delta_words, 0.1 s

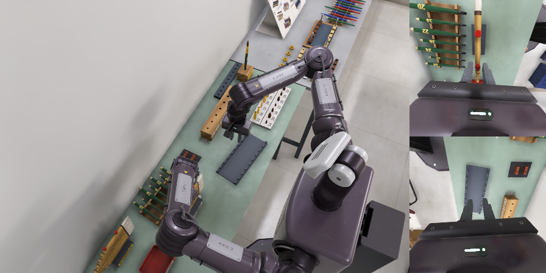R 99 1183 762, 0 100 0, -92 0 39, 22. L -113 1263 521, 0 100 -1, 84 0 -55, 22. Base. Camera 2220, -2 84 55, 100 3 0

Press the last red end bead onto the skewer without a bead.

R right 0 L down 1 tipaway 0 B500500500
